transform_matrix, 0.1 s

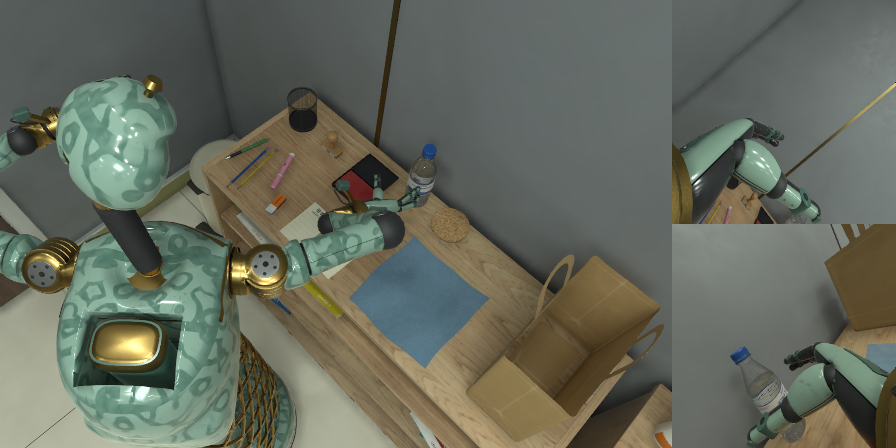R 393 -447 160, 91 -35 -22, -36 -93 1, 81, tips 13 -10 103, 18 89 104, 3 90 105. L 395 118 422, -11 -98 16, -99 11 0, 81, tips 13 10 103, 18 -89 104, 3 -89 105. Camera -321 -291 1242, 49 -1 -87, 2 -100 3
right matrix: 0.208 -0.361 0.909 0.393 -0.073 -0.932 -0.354 -0.447 0.975 0.007 -0.220 0.160; gripper: 0.081; thumb: 0.013 -0.010 0.103; index: 0.018 0.089 0.104; middle: 0.003 0.090 0.105
left matrix: 0.014 -0.994 -0.110 0.395 0.157 0.111 -0.981 0.118 0.988 -0.004 0.157 0.422; gripper: 0.081; thumb: 0.013 0.010 0.103; index: 0.018 -0.089 0.104; middle: 0.003 -0.089 0.105

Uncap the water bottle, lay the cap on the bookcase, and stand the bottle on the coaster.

right matrix: 0.219 -0.445 0.868 0.384 -0.107 -0.896 -0.432 -0.462 0.970 0.002 -0.243 0.162
left matrix: 0.013 -0.994 -0.110 0.395 0.158 0.110 -0.981 0.119 0.987 -0.005 0.158 0.423
